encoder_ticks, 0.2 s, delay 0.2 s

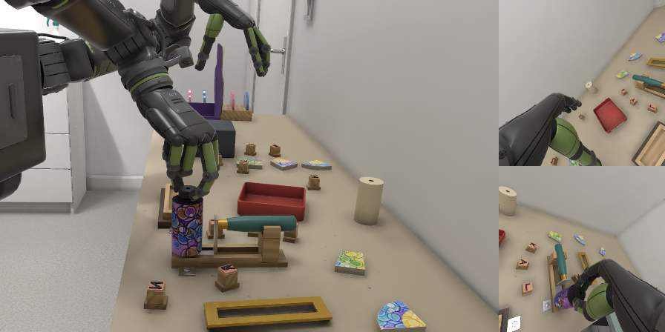R joints 125 13 -109 114 85 -86 119, 423 -20 119, 0 0 -100, 92 -38 0, 17, tips 14 30 124, 24 61 125, 6 64 125, -10 43 56, -22 42 51. L joints 107 60 -62 117 86 -104 54, 414 253 261, 0 0 -100, -100 0 0, 96, tips 15 12 123, 21 -106 124, 4 -106 125, -13 -107 122, -28 -104 102. Torso joints 275. Base. Camera 615 -640 358, -16 94 -30, 98 19 6
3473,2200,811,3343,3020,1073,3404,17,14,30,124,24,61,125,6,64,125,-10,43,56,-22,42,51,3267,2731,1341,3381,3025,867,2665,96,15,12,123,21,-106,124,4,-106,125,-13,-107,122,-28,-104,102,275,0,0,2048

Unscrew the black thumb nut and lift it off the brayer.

3415,2400,836,3424,2927,1363,2846,2,15,53,116,22,52,122,5,50,120,-11,42,56,-21,41,52,3265,2733,1340,3380,3024,869,2663,96,15,12,123,21,-106,124,4,-106,125,-13,-107,122,-28,-104,102,275,0,0,2048
